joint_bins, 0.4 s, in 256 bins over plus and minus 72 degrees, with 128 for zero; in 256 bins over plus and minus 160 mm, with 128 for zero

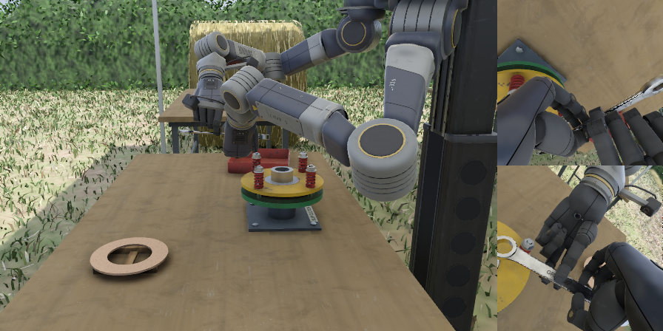R joints 31 70 -76 88 94 -70 -39, 463 -2 207, 1 6 -100, 0 100 6, 5, tips 18 32 107, 18 60 108, 7 44 64, -10 43 57, -22 41 51. L joints 54 53 -85 105 87 -66 133, 428 0 209, 4 -100 -8, -4 -8 100, 2, tips 15 -38 123, 21 -53 124, 4 -55 125, -10 -37 59, -21 -37 55. Torso joints 643. Base. Camera 412 994 424, -2 -96 -28, -100 2 -1

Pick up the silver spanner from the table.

128 128 128 128 128 128 128 35 128 122 129 127 136 129 128 128 129 128 128 129 128 128 128 128 128 128 128 128 128 128 0 128 128 128 128 128 128 128 128 128 128 128 128 128 128 128 128 128 128 128
